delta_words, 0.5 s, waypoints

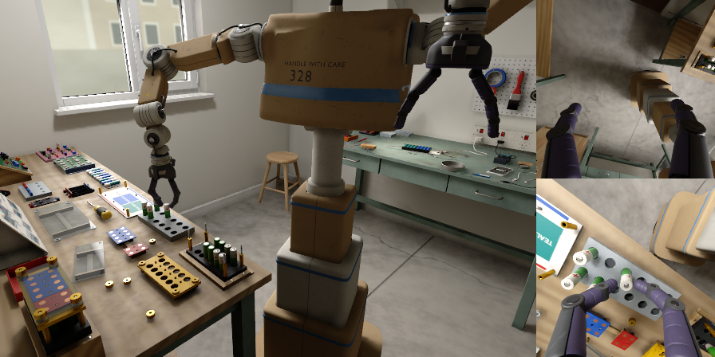R -350 499 1040, 0 100 0, 97 0 -23, 23, tips 0 -20 146, 0 20 147. L 310 128 583, 0 100 0, -90 0 43, 126, tips 0 75 146, 0 -74 147. Base. Camera 1371, 0 36 93, 100 0 0

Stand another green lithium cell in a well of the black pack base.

R right 1 down 6 tipaway 0 close 1t500500500i500500500 L right 0 tipaway 0 B500500500
